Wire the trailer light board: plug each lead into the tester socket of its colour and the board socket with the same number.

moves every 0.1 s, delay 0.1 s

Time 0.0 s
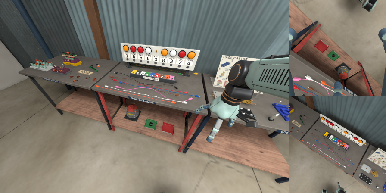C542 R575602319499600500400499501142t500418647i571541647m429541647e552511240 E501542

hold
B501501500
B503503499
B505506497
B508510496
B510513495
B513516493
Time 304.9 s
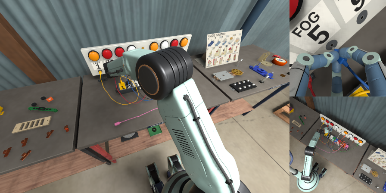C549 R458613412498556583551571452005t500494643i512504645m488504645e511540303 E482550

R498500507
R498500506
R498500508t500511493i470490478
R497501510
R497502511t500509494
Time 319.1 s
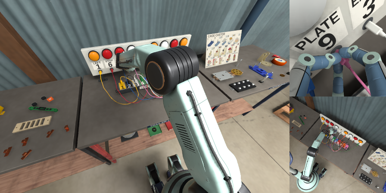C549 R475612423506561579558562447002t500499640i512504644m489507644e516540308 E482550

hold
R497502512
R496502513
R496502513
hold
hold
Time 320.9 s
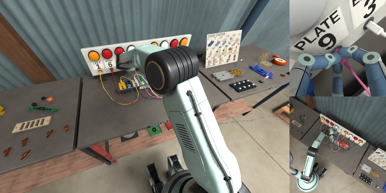C549 R476612422506560580558563448003t500497640i512502644m488505644e517540307 E482550

R501501498
Rt500513492i472489481m527488481
hold
R500500499
Rt500510493i478491486m521491486
R500501499t500503498i492497496m508497496
Rt500499500i501500500m499500500
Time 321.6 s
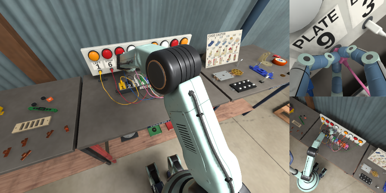C549 R476612422506560580558563448004t500496641i512502645m488504645e517539307 E482550

Rt500497500i502502500m497502500
R500499499t500495500i504503500m496503500
R500498498t500477503i514512500m485511500
R500496497t500473504i520516500m482513501
R501491493t500477503i515513501
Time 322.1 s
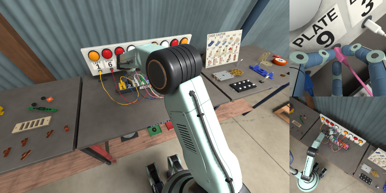C549 R476612421506560579558563448036t500477644i525512645m475513645e517538306 E482550

R503486488500499500500t500485503i508507501m492505501
R511479482500497500500t500487503m497502501
R522475478501497500500t500494501
R538477479501497500500t500499500
R550482482t500502500
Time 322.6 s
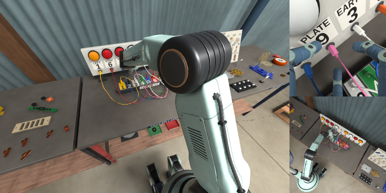C549 R488600410502559581560564452060t500461647i533518646m467519647e526526296 E482550

R558488487500499499500t500502500
R560493491
R561495493
R562495493
R561495493500502500500
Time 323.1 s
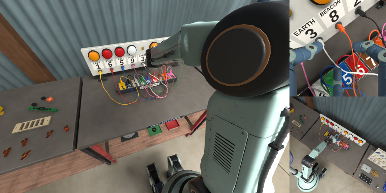C549 R517597406501559581561564453059t500462647i533518646m467519647e540517284 E482550

R561495493
R561496493500503499500
R560496493
R557496493499503500500
R554496493499503500500
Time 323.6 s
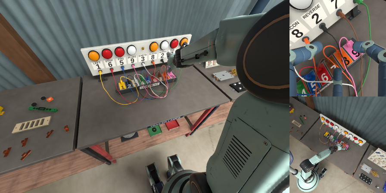C549 R550594403505559581559563450059t500462647i533518646m467519647e546513278 E482550

R546497495500503500500
R537498496
R528499497499501500500
R521498497499499500500
R511499499
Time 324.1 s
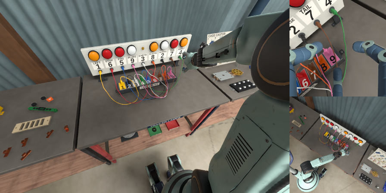C549 R569592401505560580558563449059t500462647i533518646m467519647e549513277 E482550

R504500500
hold
hold
hold
hold
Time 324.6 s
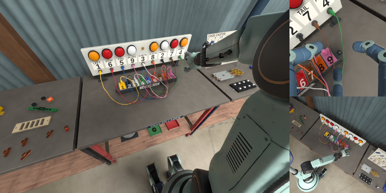C549 R570593401505560580558563449059t500462647i533518646m467519647e549513277 E482550

hold
hold
hold
hold
hold
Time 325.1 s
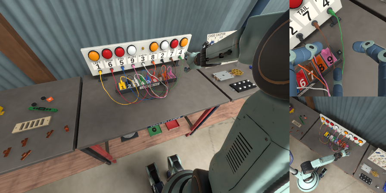C549 R570593401505560580558563449059t500462647i533518646m467519647e549513277 E482550

done
